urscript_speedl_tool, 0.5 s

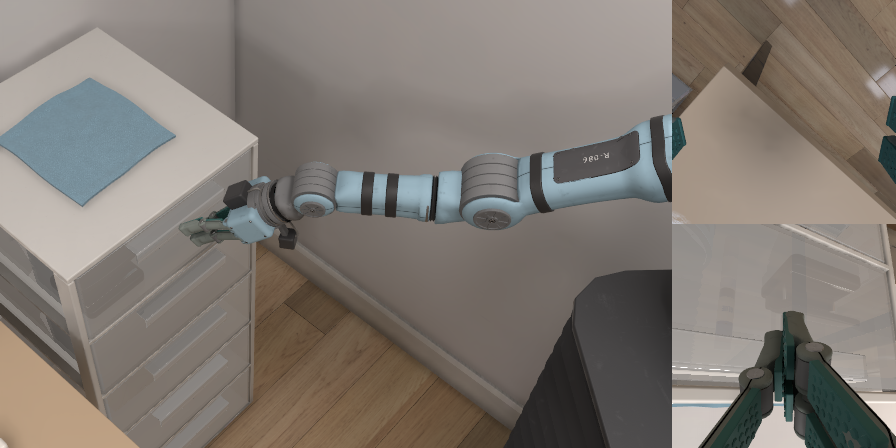R -124 1108 881, -74 65 16, -20 1 -98, 0. L 45 984 297, 0 100 0, 9 0 -100, 120. Camera 1249, 6 77 63, 100 -8 0

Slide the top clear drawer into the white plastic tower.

speedl(in_tool([0.005, 0.003, -0.003, -0.01, 0.01, -0.01]), a=5) # right
rq_move(255) # right
speedl(in_tool([-0.001, 0.000, 0.000, 0.00, 0.00, 0.00]), a=5) # left
rq_move(0) # left
